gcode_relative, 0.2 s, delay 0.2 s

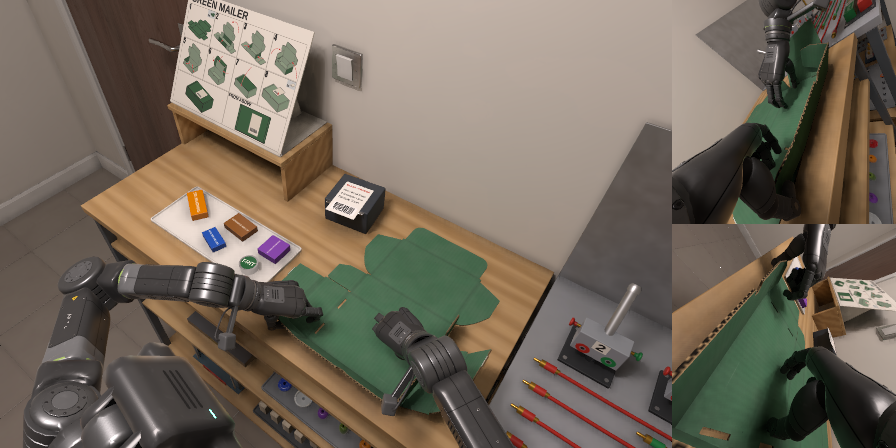R 590 -50 838, 45 0 -89, 12 99 6, 63, tips 12 6 124, 22 86 125, 6 84 125, -10 40 62, -21 39 56. L 488 138 841, 24 -6 -97, -69 69 -21, 26, tips 16 -18 107, 17 -75 107, 7 -44 75, -10 -40 66, -21 -39 59. Base. Camera 142 -248 1686, 53 44 -73, 63 -77 0

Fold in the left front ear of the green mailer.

T1 G91 G1 X0.0 Y0.0 Z0.0 A0.0 B0.0 C0.0 S61.2
T1 M100 (thumb) 0.0 -1.0 -0.4
T1 M100 (index) -0.2 0.9 0.2
T1 M100 (ring) 0.0 -0.1 1.3
T1 M100 (little) -0.2 -0.5 1.3
T2 G91 G1 X10.3 Y-11.4 Z5.9 A-1.1 B1.8 C-7.5 S26.1
